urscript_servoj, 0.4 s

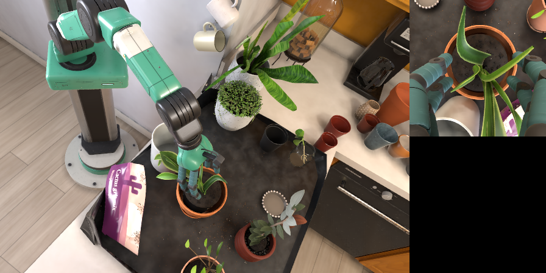R joints -26 42 58 12 56 69, 660 347 209, 29 34 -90, 68 -73 -6, 77, tips 18 -40 152, 18 52 149, -18 49 150, -18 -44 150. Torso joints 805. Camera 916 149 891, -47 28 -84, 21 96 20
servoj([-0.4609, 0.7248, 1.0132, 0.2122, 0.9849, 1.2100])
rq_move(100)
set_thumb([0.018, -0.040, 0.152])
set_index([0.018, 0.052, 0.149])
set_middle([-0.018, 0.049, 0.150])
set_ring([-0.018, -0.044, 0.150])
set_torso([0.805])

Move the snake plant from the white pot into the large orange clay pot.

servoj([-0.4610, 0.7245, 1.0175, 0.2127, 0.9804, 1.2090])
rq_move(36)
set_thumb([0.019, -0.063, 0.146])
set_index([0.018, 0.061, 0.148])
set_middle([-0.018, 0.060, 0.147])
set_ring([-0.018, -0.060, 0.147])
